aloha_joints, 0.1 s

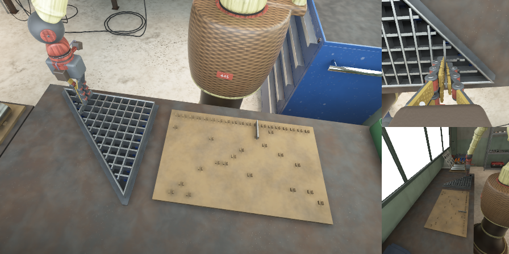R joints 51 36 41 73 0 31 -56, 414 -474 71, -1 0 -100, 9 -100 0, 3. Torso joints 384. Camera 856 15 714, -55 -11 -83, -26 97 4
[0.891, 0.633, 0.708, 1.266, -0.006, 0.533, -0.977, 0.02, 0.384]

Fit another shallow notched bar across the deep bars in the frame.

[0.892, 0.642, 0.712, 1.262, -0.005, 0.525, -0.979, 0.00, 0.384]
